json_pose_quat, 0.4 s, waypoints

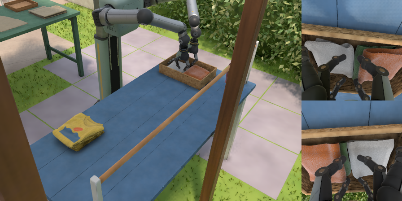R 566 49 849, -2 10 -99, -100 0 2, 27, tips 0 -23 145, 23 102 129, 0 22 147, -23 102 129. L 565 156 847, -3 -10 -99, 100 0 -3, 27, tips 0 23 145, 23 -102 129, 0 -22 146, -23 -102 129. Base. Camera 1421 -1524 1908, -46 65 -61, 80 60 3
{"right": {"position": [0.566, 0.049, 0.849], "rotation": [0.027, -0.704, 0.708, 0.043], "gripper": 0.027, "thumb": [0.000, -0.023, 0.145], "index": [0.023, 0.102, 0.129], "middle": [0.000, 0.022, 0.147], "ring": [-0.023, 0.102, 0.129]}, "left": {"position": [0.565, 0.156, 0.847], "rotation": [0.024, 0.704, 0.708, -0.048], "gripper": 0.027, "thumb": [0.000, 0.023, 0.145], "index": [0.023, -0.102, 0.129], "middle": [0.000, -0.022, 0.146], "ring": [-0.023, -0.102, 0.129]}, "base": [0.000, 0.000, 0.000]}

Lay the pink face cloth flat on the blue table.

{"right": {"position": [0.565, 0.048, 0.867], "rotation": [0.033, -0.705, 0.708, 0.038], "gripper": 0.035, "thumb": [0.000, -0.029, 0.145], "middle": [0.000, 0.027, 0.147], "ring": [-0.023, 0.103, 0.129]}, "left": {"position": [0.565, 0.156, 0.864], "rotation": [0.032, 0.704, 0.708, -0.040], "gripper": 0.036, "thumb": [0.000, 0.029, 0.145], "index": [0.023, -0.103, 0.129], "middle": [0.000, -0.027, 0.146], "ring": [-0.023, -0.103, 0.129]}}
